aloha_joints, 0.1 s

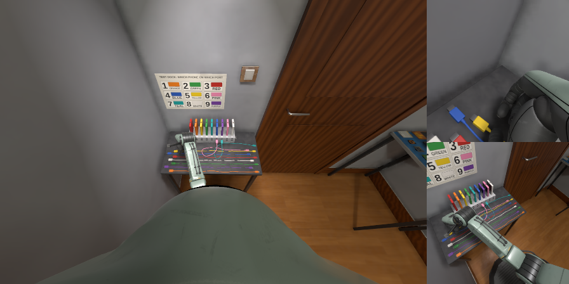R joints -17 16 84 12 -67 4, 630 252 806, -14 21 -97, 95 30 -7, 10, tips 22 36 129, 24 77 131, 7 52 89, -14 48 79. Torso joints 674. Base. Camera 102 1 1644, 58 1 -82, 2 -100 0
[-0.305, 0.287, 1.458, 0.217, -1.164, 0.063, 0.08, 0.022, 0.036, 0.129, 0.024, 0.077, 0.131, 0.007, 0.052, 0.089, -0.014, 0.048, 0.079, 0.674, 0.000, 0.000, 0.000]

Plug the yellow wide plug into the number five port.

[-0.320, 0.288, 1.412, 0.213, -1.114, 0.067, 0.07, 0.022, 0.036, 0.129, 0.024, 0.076, 0.131, 0.008, 0.052, 0.088, -0.014, 0.049, 0.079, 0.674, 0.000, 0.000, 0.000]
